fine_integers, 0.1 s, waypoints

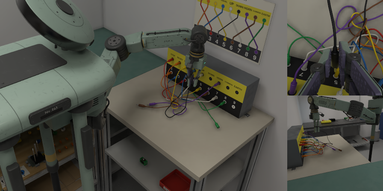R 769 -61 163, 4 2 -100, -28 96 1, 12. Base. Camera -312 -833 997, 57 58 -58, 73 -68 3
76945,-6066,16331,-4417,30706,171,1175,0,0,0

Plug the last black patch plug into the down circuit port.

80377,-6726,16371,-1609,30828,138,40,-13,4,4
